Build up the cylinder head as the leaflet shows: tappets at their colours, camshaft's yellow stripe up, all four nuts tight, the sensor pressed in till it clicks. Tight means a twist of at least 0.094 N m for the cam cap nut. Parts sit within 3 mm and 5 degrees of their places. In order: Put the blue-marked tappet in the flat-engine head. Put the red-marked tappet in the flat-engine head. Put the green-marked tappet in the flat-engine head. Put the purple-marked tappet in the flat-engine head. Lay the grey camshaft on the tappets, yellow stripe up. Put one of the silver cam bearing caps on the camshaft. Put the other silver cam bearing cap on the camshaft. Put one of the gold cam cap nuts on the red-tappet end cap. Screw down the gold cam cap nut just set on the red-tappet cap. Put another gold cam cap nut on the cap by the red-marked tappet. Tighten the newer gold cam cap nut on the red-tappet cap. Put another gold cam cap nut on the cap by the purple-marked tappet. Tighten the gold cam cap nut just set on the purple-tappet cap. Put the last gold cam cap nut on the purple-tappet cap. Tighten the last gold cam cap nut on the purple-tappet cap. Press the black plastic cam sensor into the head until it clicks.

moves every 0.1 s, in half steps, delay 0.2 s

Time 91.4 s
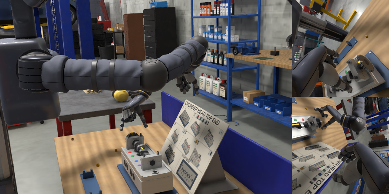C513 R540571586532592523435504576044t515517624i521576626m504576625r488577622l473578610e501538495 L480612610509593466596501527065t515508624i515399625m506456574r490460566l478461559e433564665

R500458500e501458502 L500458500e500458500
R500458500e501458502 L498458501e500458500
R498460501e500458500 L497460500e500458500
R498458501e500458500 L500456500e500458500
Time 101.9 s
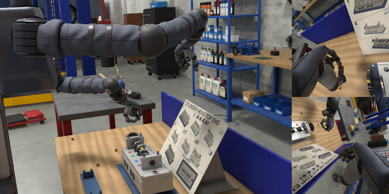C513 R540550587532592523435504576044t515517624i521576626m504576625r488577622l473578610e501516495 L482618631500600500429500430002t518466606i520443608m506455563r490458556l478458551e395575656

L522514421500496500500e543524441
L515526445
L509530470500498500500
L503522488
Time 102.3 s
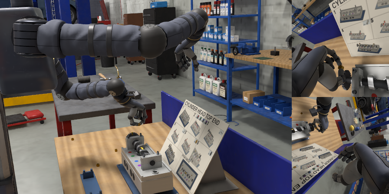C513 R540550586532592523435504576044t515517624i521576626m504576625r488577622l473578610e501515495 L487620614500600500431500427002t518466606i520443608m506455563r490458556l478458551e404580644

hold
hold
hold
L498502501t502493497i501509495r500499500
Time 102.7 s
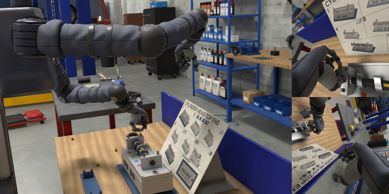C513 R540550587532592523435504576044t515517624i521576626m504576625r488577622l473578610e501515495 L487623613500600500432500427002t518466606i520443608m506455563r490458556l478458551e404581642

L500506503t502492496i501509494
L500510503t502491496i501511494
L500514500
L499518498
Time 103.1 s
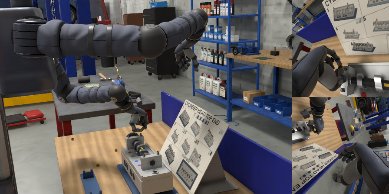C513 R540550586532592523435504576044t515517624i521576626m504576625r488577622l473578610e501515495 L487624613500600500432500427002t519467606i519443608m506455563r490457556l478458551e404581642

L499516498500508500500
L503510500500544500500
L503504500500582500500e479458583
L503502500499602498500
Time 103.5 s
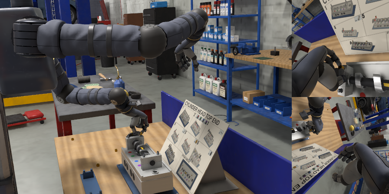C513 R540550586532592523435504576044t515517624i521576626m504576625r488577622l473578610e501515495 L487627613499600500428499431002t519467607i518443608m506455563r490457556l478458551e402580645

L503502500500606500500
L502502499500606500500
L500502497498604501500
L500502497498594501500e542420556
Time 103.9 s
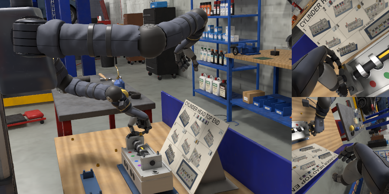C513 R540550587532592523435504576044t515517624i521576626m504576625r488577622l473578610e501515495 L488627613500600501400500498002t519467607i518443608m506455563r490457556l478458551e401567663

L499502498497584500500
L499502498497576500500
L499502498500572500500t499490495
L499502498500570500500
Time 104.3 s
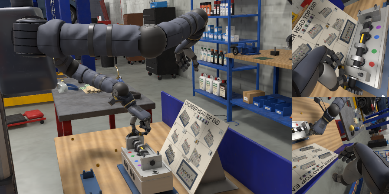C513 R540550587532592523435504576044t515517624i521576626m504576625r488577622l473578610e501515494 L489627612500600500420500560002t519467607i518443608m506455563r490457556l478458551e410552672

L499502498500576500500
L499502498500584500500
L499502498500590500500
L499502498500598503500
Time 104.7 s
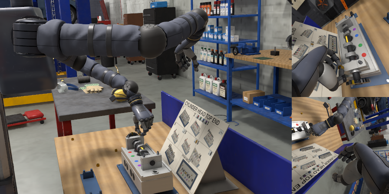C513 R540550586532592523435504576044t515517624i521576626m504576625r488577622l473578610e501515494 L489627612500600501470500596002t518467607i518443608m506455563r490457556l478458551e419550670

L497502500501604502500
L496502498500606500500
L497502500501608502500
L496502501501608502500e576484425
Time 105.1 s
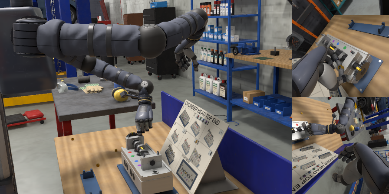C513 R540550586532592523435504576044t515517624i521576626m504576625r488577622l473578610e501515495 L488627611501600500534500594002t518467607i518443608m506455563r490457556l478458551e434550658

L496502501501606502500
L496502501503606500500
L497502502503592500500t500494497i501507496
L497502502501556502500t500499500i500501500
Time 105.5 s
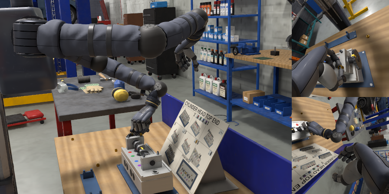C513 R540550586532592523435504576044t515517624i521576626m504576625r488577622l473578610e501515495 L487627611501600500594499534002t518467607i518443609m506455563r490457556l478458551e447547644

L498502501501524502500t500501500i500499500
Lt500503500i500497500
Lt500504501i500496500
Lt500504500
